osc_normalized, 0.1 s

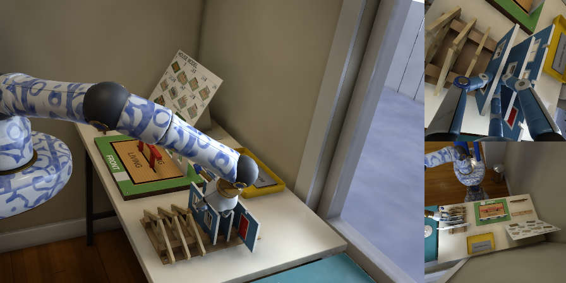R 548 -225 85, 9 57 -82, 100 -5 8, 3, tips 0 -13 146, 4 5 146, -7 6 145. Base. Camera 43 -1010 764, 47 76 -46, 88 -46 13

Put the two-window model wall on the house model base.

[0.000, 0.000, 0.056, 0.000, 0.000, 0.000, 0.80, 0.000, 0.000, 0.000, 0.000, 0.000, 0.000, 0.000, 0.000, 0.000, 0.000, 0.000, 0.000]
